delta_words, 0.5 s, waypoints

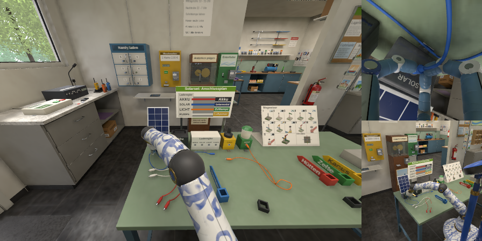R -157 525 652, 0 81 59, -99 7 -10, 8, tips 0 -16 133, 9 6 131, -3 8 131. Base. Camera 1328, 0 44 90, 100 0 0

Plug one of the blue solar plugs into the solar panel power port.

R up 1 away 9 tipaway 1 close 8t500514491i488492491m507490491 B500500500
